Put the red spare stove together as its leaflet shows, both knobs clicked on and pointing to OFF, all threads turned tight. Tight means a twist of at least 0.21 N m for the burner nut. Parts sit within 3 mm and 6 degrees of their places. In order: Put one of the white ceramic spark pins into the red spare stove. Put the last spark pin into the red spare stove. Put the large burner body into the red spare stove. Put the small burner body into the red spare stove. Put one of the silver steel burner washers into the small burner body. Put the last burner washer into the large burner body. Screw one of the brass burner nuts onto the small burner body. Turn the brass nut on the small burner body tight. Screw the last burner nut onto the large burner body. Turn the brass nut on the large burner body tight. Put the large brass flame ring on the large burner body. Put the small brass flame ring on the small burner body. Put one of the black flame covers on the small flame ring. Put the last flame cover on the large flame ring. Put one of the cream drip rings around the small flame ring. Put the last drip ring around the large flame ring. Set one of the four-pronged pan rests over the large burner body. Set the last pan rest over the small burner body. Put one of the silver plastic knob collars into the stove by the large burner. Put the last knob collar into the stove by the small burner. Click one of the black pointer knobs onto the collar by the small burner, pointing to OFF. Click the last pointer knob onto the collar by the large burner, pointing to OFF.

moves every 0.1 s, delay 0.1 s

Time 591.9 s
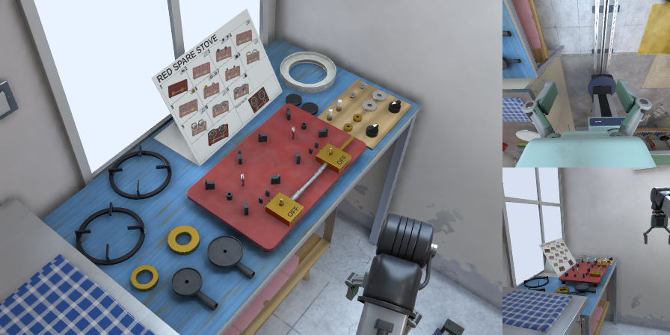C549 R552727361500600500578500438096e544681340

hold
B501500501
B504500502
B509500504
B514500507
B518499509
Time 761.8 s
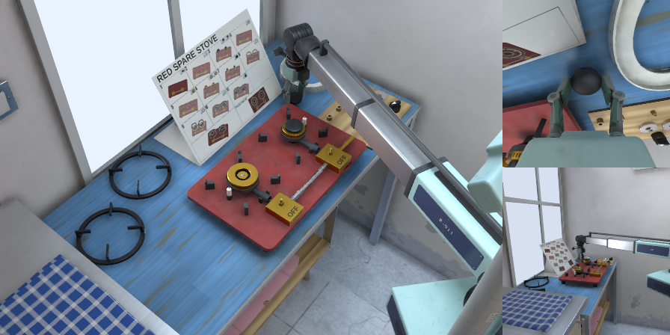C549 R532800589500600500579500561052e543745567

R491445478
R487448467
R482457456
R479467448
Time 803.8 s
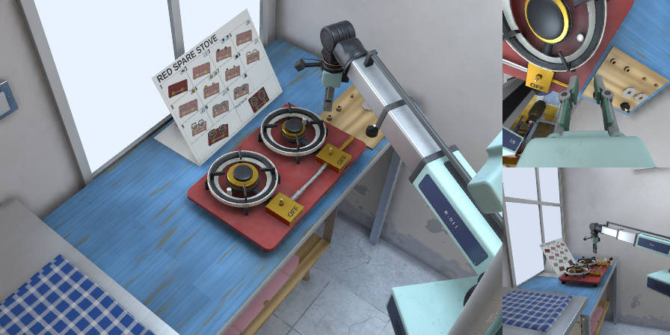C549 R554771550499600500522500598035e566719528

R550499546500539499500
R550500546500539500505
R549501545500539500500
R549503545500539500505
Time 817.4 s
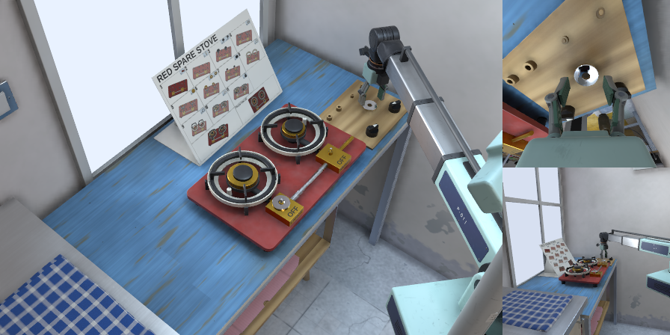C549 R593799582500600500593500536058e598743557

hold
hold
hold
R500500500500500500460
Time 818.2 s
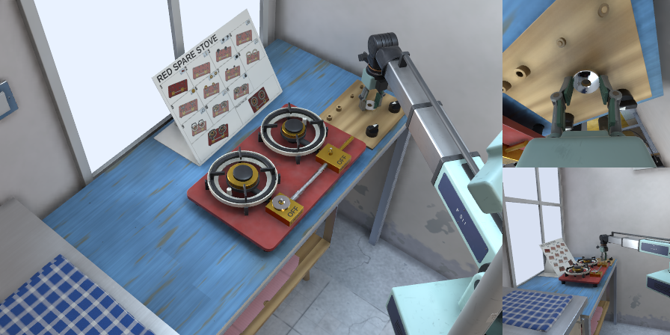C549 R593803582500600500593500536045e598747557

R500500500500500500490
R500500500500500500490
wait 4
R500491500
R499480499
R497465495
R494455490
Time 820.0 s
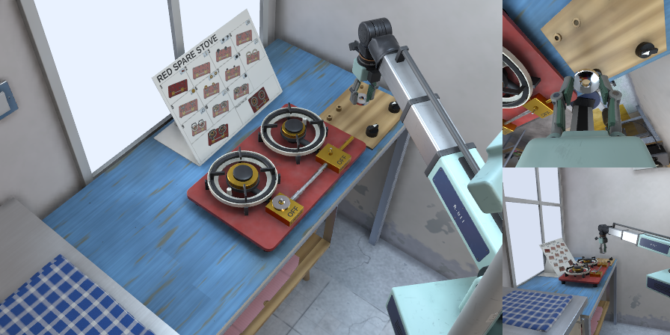C549 R578776557500600500593500536045e587724536

R468499446
R468500446
R469500447
R469501448
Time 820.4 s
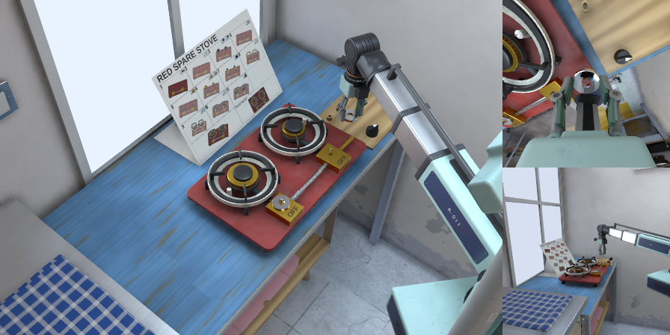C549 R567776539500600500593500536045e578724519

R470502450
R472504453
R477506461
R483507471
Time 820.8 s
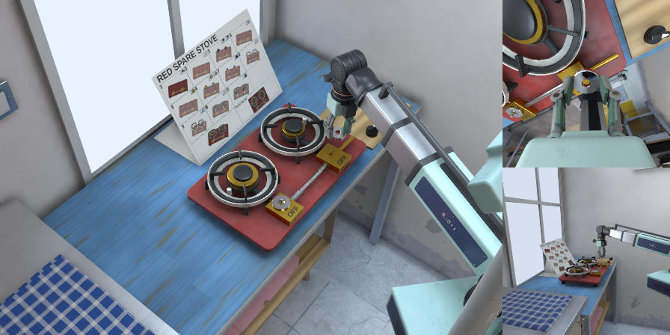C549 R558776524500600500593500536045e570725503

R490505483
hold
hold
hold
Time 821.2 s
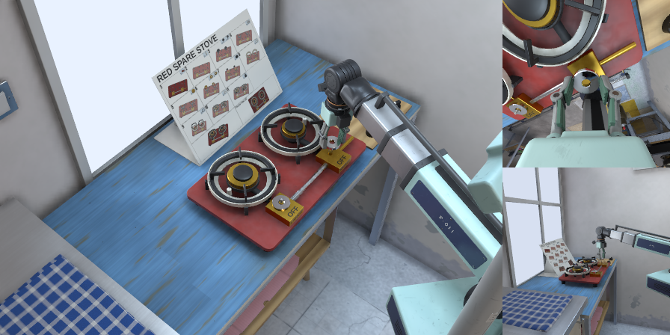C549 R553778516500600500593500536045e566726496

hold
R500508500
R500515500
R500517500
R500514500
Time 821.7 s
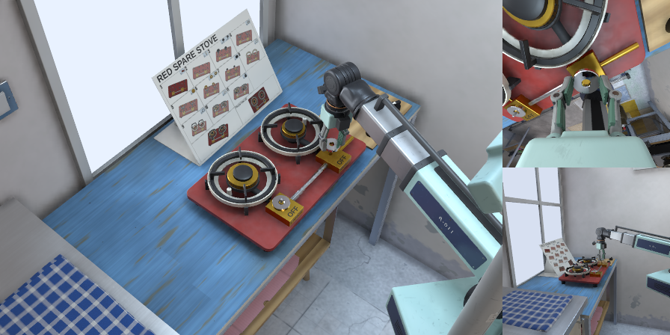C549 R553781516500600500593500536045e566728496

R500511500
R500511500
R500512500
R500512500
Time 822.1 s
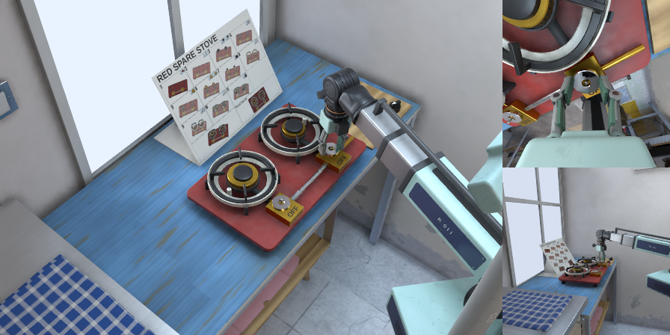C549 R553785516500600500593500536045e566732496

R500509500
hold
hold
hold
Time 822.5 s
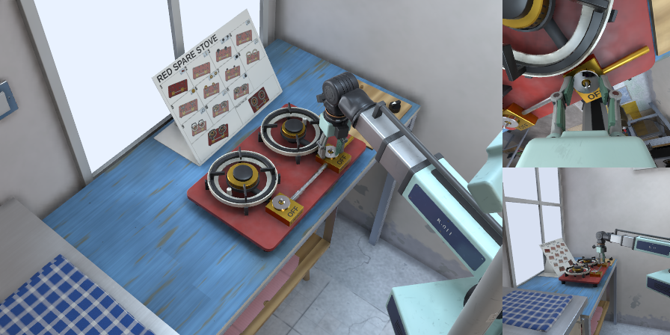C549 R553788516500600500593500536045e566735496

R500500500500500500513
hold
hold
hold
hold
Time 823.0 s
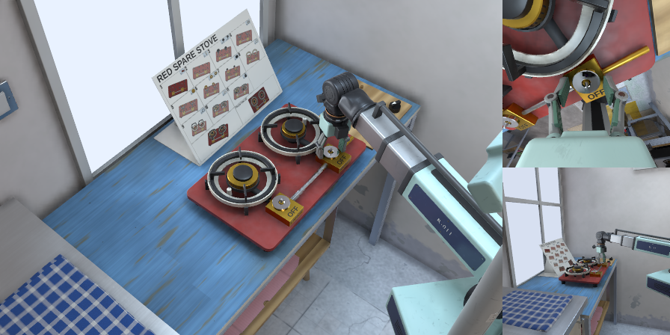C549 R553788516500600500593500536058e566735496

hold
R501489502500501500500
R504478505500503500496
R514470516500510500500
R525470527500517500493
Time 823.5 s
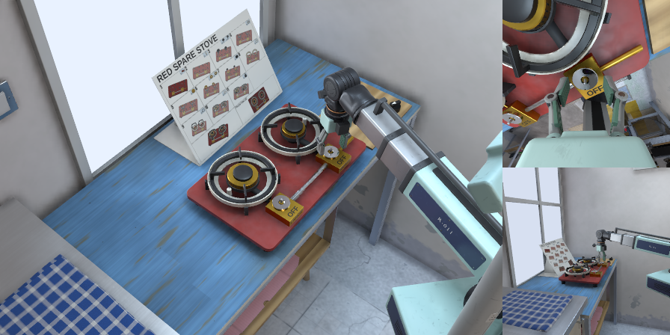C549 R554784517500600500594500535057e567732496

R536475538500524500500
R541483543500528500496
R543490546500530500500
R544494548500530499497
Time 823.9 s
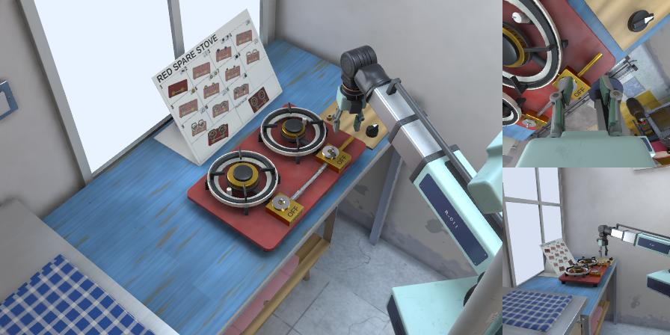C549 R566776530499600500600501507047e575724506

R545497548500530499500
R545499548500531499496
R545500547500531500500
R544500548501531500497
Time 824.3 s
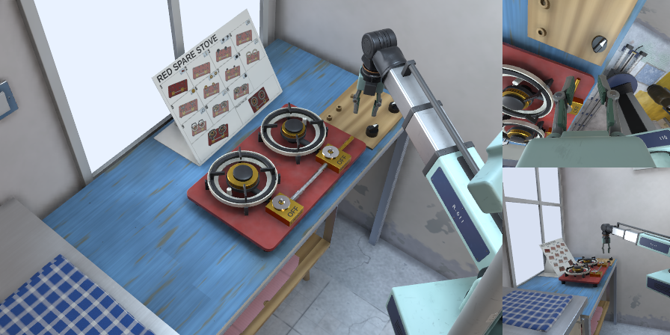C549 R581774546500600500596500471040e588723521

R544501547501530500500
R544503547500530499496
R543507546500529499500
R541511545500528500500
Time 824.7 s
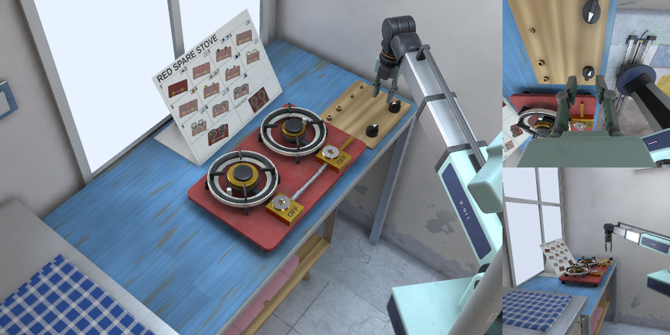C549 R597775562500600500579500439033e601723537

R538517541501526500500
R534523536501523500497
R525526526500517499500
R515526516500511499500
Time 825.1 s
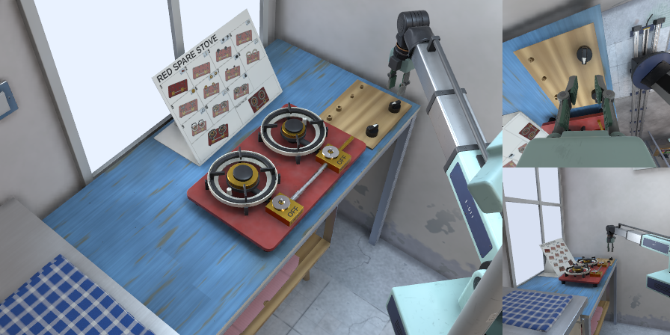C549 R610781576499600500557500418030e612727550

R507518507
hold
hold
hold
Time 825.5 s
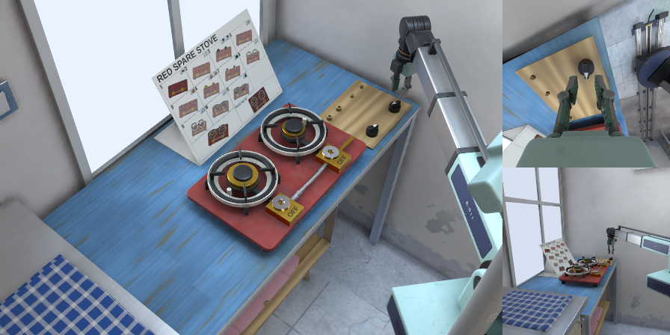C549 R612787579500600500551500414030e615733554

hold
R499509500
R499517500
R500524500
R500524500
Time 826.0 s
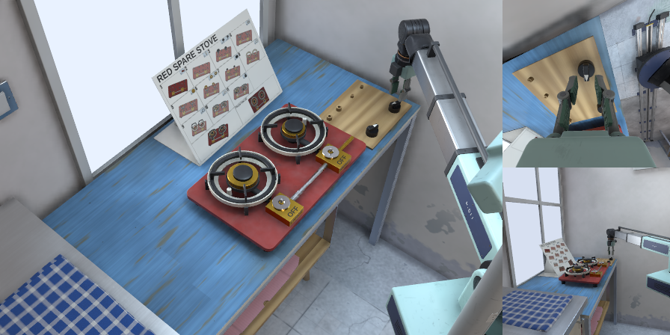C549 R612791579500600500551500414030e615735554

R500523500
R500519500
R500512500
R500506500
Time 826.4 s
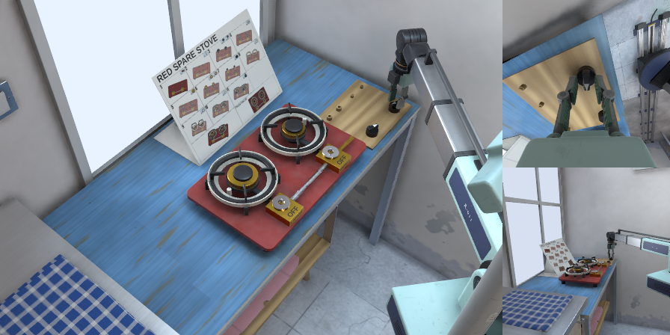C549 R612798579500600500551500414030e615742554

hold
hold
R500500500500500500470
hold
hold
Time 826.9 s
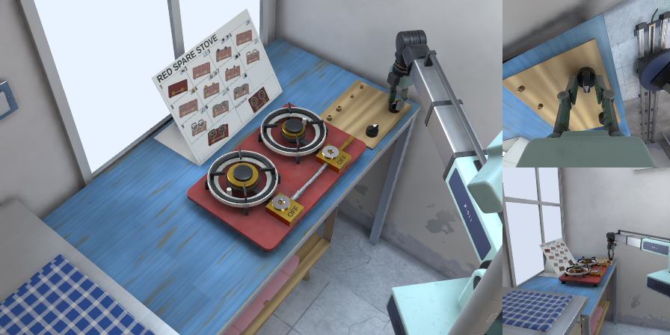C549 R612799579500600500551500414030e615743554

hold
hold
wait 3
R500490499
R499478499500499500500
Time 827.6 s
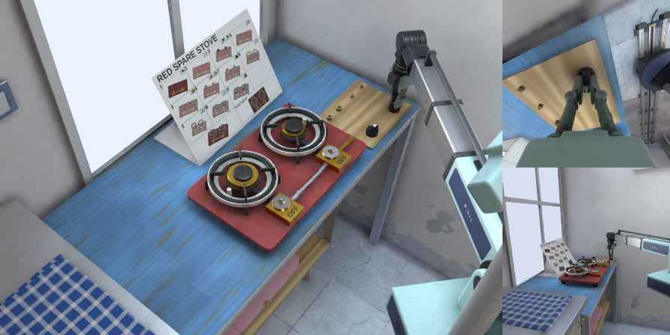C549 R612799579500600500551500414011e615743554

R495462495500496500500
R490451490500491500500
R481448480500483500500
R473452470500474500500
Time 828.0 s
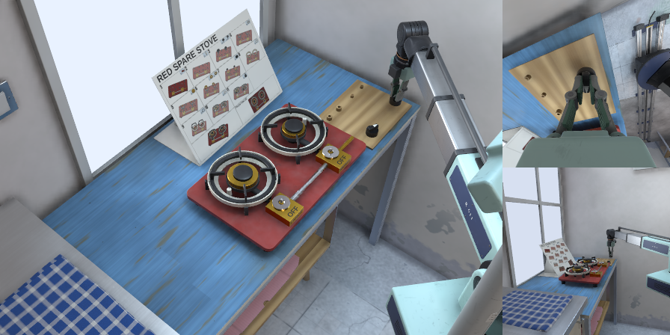C549 R611788577500600500555500416011e614734553

R464462461500466500500
R459472456500461500500
R456482452499459500500
R454490451499457500500
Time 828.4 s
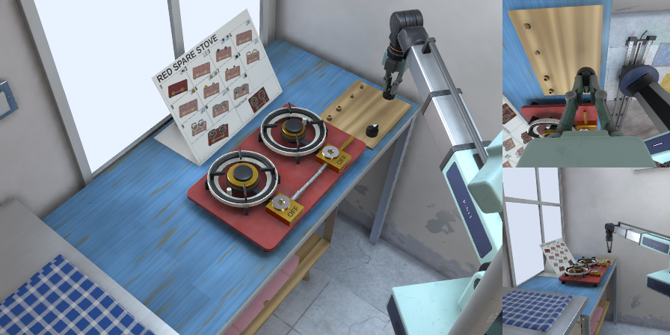C549 R602775568500600501577500436011e604722541

R454495450499456501500
R453499450500456501500
R453500450500456501500
R453500450500456500500
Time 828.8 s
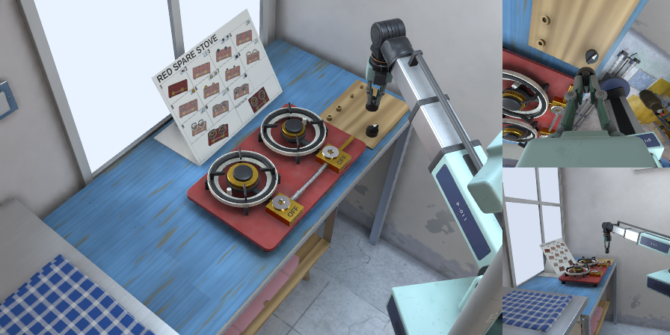C549 R584771549500600500599500489011e591720526

R454500450499457500500
R455501451499457500500
R456502452499458500500
R458504455500460500500
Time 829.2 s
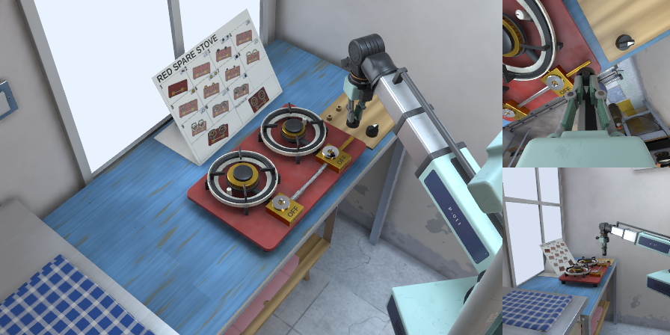C549 R567771532500600500592500540011e578720510

R465506462500467501500
R474507472500475501500
R485505483499486501500
hold
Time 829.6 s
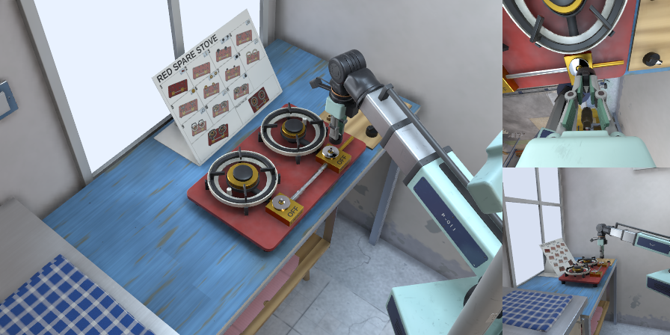C549 R555773518500600501568500574011e568722497

R498501498500498500500
hold
hold
hold
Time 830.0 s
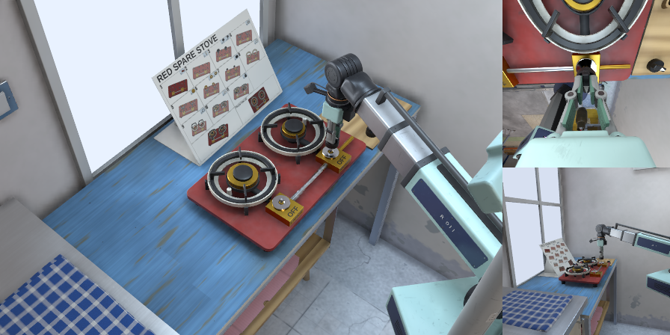C549 R553774516500600500563500578011e566723496

R500507500
R500514500
R500516500
R500513500
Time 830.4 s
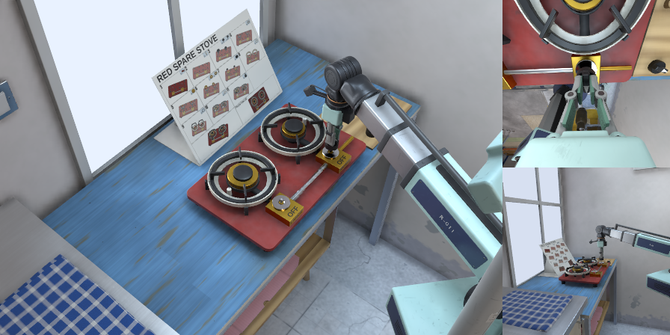C549 R553777516500600500563500578011e566724496

R500511500
R500510500
R500507500
R500504500
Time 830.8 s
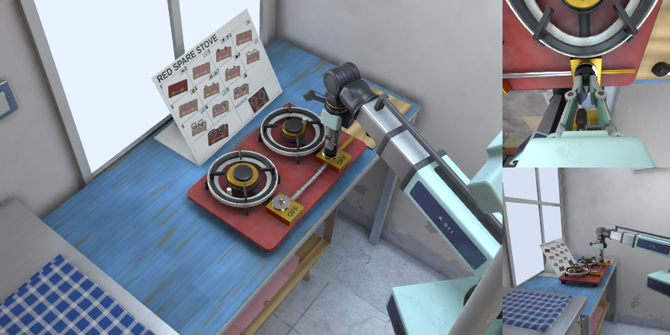C549 R553780516500600500563500577011e566728496

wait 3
R500503500
R500505500
R500508500
R500509500
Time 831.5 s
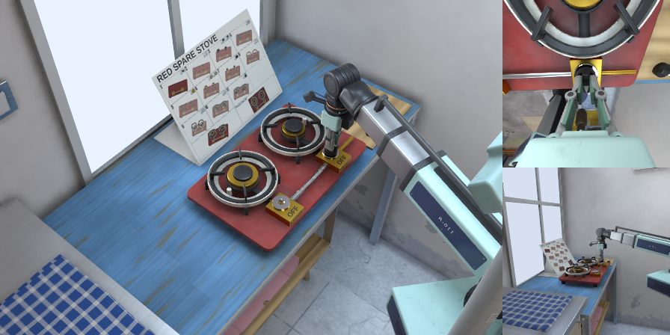C549 R553781516500600501563500577011e566729496

R500510500
hold
R500506500
R500503500
R500500500
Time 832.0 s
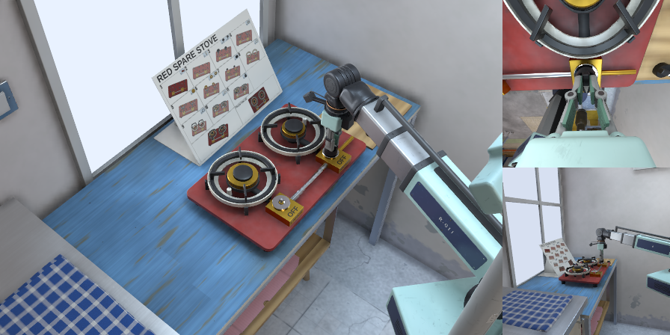C549 R553781516500600501563500577011e566729496

R500498500
hold
hold
R500497500500500500515
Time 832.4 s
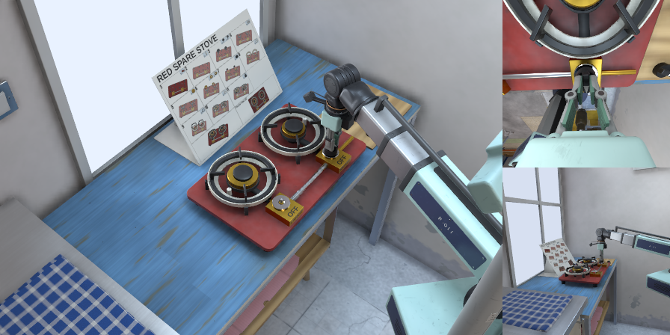C549 R553781516500600500563500577011e566729495

hold
R500498500
hold
hold
hold
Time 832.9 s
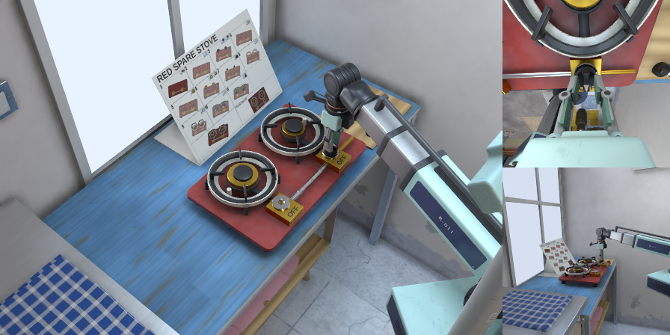C549 R553781516500600500563500577026e566728496

R501490502499498500500
R505482505499495500500
R517479517500484500500
R530484528500473500500
R540490538500463500500
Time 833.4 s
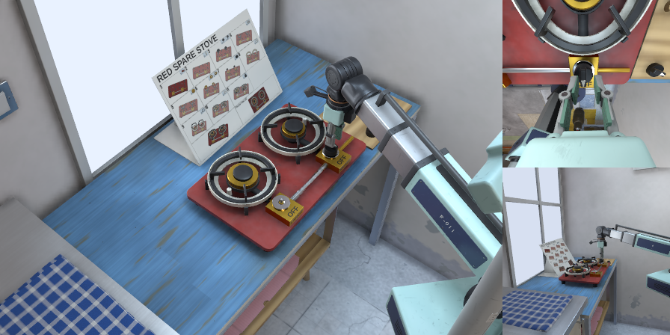C549 R555776518500600500558500582026e568725498

R544495543500459500503
R545498544500457500500
R546501544501457500500
R545505543501457500500
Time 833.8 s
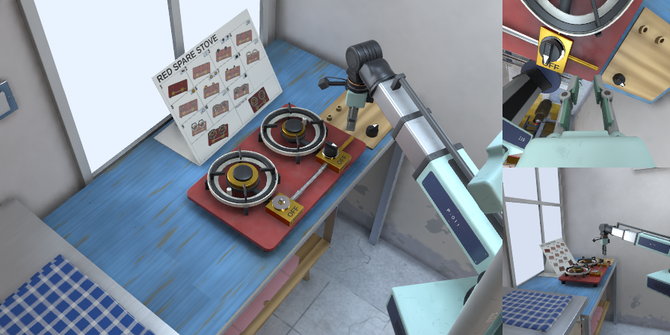C549 R569773532499600500516501599028e580722510

R543511542501459499500
R538520537500463499500
R532528531500469499500
R522531520501479500500
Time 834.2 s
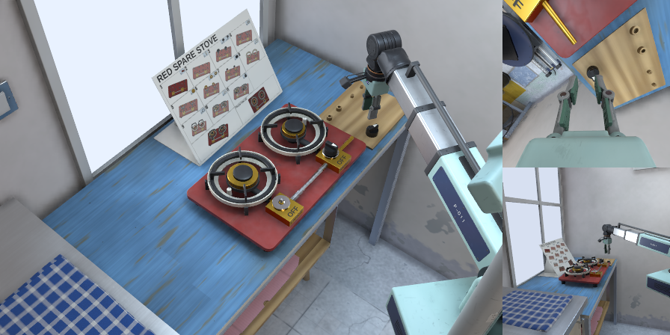C549 R584777546500600500468500595029e592725523

R512529511501488500500
R505519504
hold
hold
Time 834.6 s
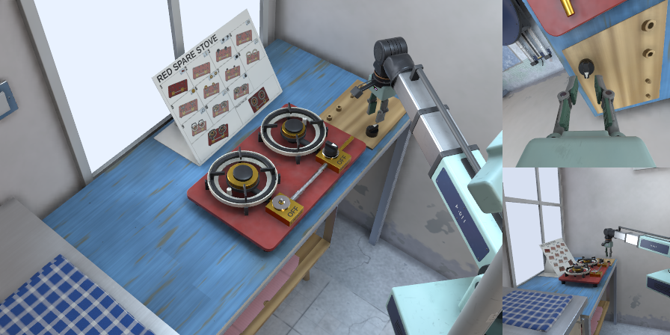C549 R590786551500600500450500587029e597733528

hold
R500508500
R500517500500499500500
R500524500
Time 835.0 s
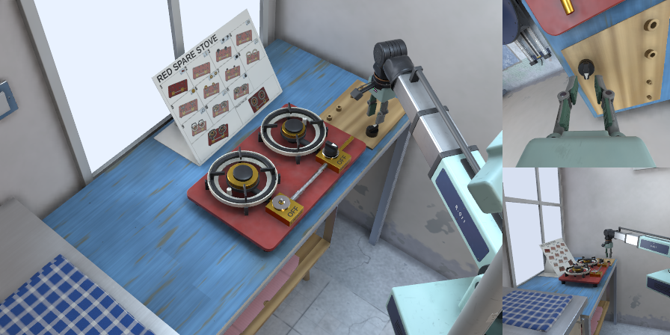C549 R590788552500600500450500587029e597734528

R500525500
R500522500
R500519500
R500513500
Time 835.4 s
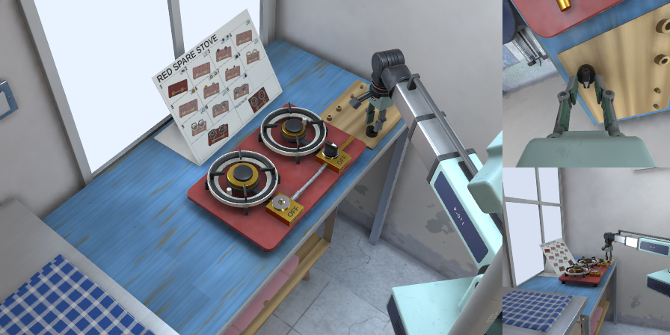C549 R590797552500600500449500586029e597741528

hold
hold
hold
R500500500500500500471
hold
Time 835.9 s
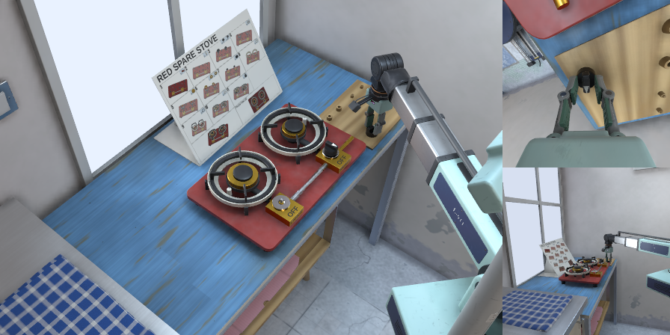C549 R590799552500600500449500586029e597744528

hold
hold
hold
hold
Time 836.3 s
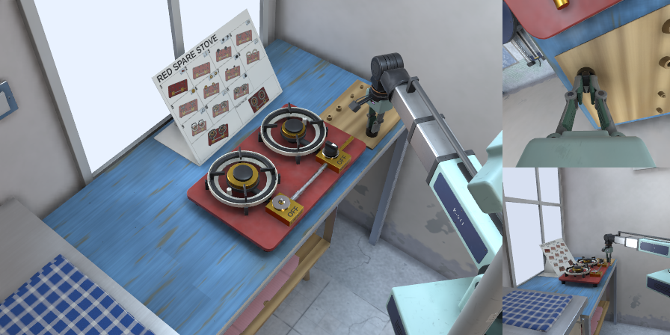C549 R590799552500600500449500586011e597744528

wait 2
R500490500
R499480499
R497465497500501500500
R493454493500503500500
R487449486500506500500
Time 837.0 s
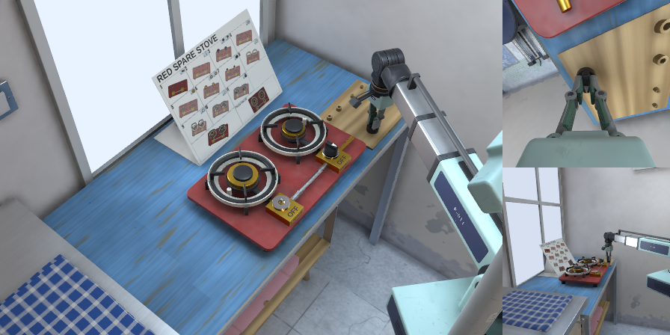C549 R590793551500600500449500586011e597739527

R480449478500510500500
R472456469500513500500
R466465462499516500500
R461476457499518500500
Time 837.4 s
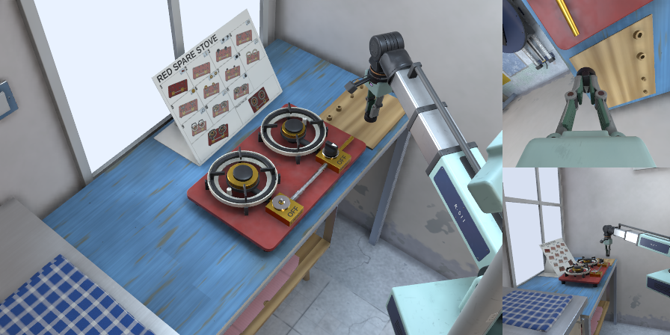C549 R584776545500600501458499591011e591724521

R459484454499520500500
R457491452500521500500
R457496452500521500500
R457499452500521501500
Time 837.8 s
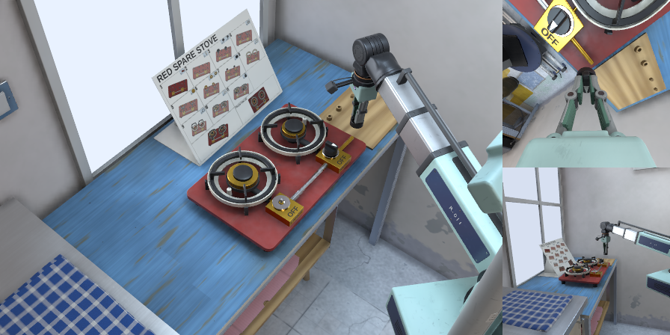C549 R570769530500600500480500598011e580718508

R457499452499521501500
R457499452499521501500
R457500452499521500500
R457500452500520500500
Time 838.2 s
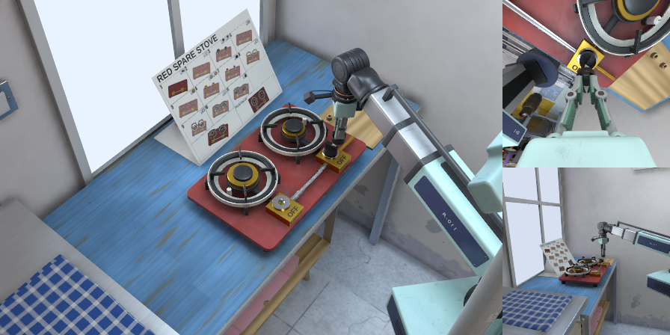C549 R555769513500600500505500600011e568718493

R457500452500520500500
R457500452500521501500
R457501452499521501500
R458502453499521501500
